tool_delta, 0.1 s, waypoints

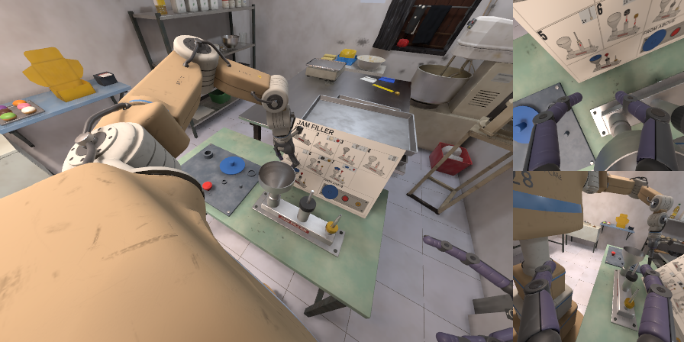R 308 342 58, -91 14 39, 36 -16 92, 126, tips 0 -74 146, 0 74 147. L 122 482 503, 24 96 17, 59 0 -80, 50, tips 0 34 145, 0 -33 146. Base. Head 54 47. Camera 1437, 0 73 69, 100 0 0

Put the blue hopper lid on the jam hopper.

R500500499500500500500 L475412505509502476500t500500500i500499500 B501500500 E496501
